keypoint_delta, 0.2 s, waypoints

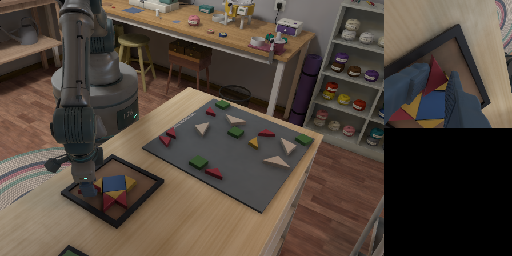R -236 627 640, -8 94 33, -22 -34 92, 27. Base. Camera 676, 4 57 82, 100 -6 0

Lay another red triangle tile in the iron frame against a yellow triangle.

R500511500499499505501501497 B500500500
